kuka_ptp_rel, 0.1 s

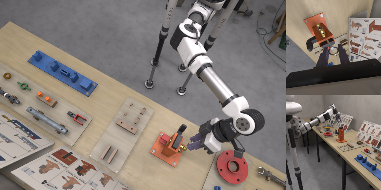R joints 24 111 -93 61 -97 103 -34, 905 -2 280, 20 -41 -89, 89 -31 34, 28. Torso joints 659. Base. Camera 1072 -212 987, -41 0 -91, -19 98 8

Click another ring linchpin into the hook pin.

PTP_REL {A1 0.31, A2 -0.58, A3 -0.31, A4 0.89, A5 -0.23, A6 -0.55, A7 0.73}
GRIP(0.0)
